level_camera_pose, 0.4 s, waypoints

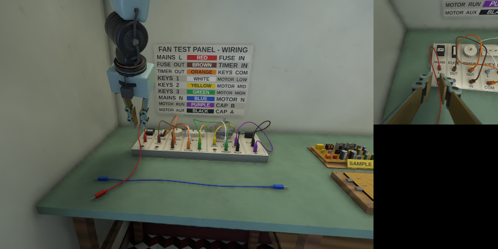R -180 272 713, -8 89 45, 98 15 -12, 20. Base. Camera 416, 0 36 93, 100 -1 0
R455568428492589545598515488020 B500500500

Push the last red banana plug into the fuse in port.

R454563419471591529591536479020
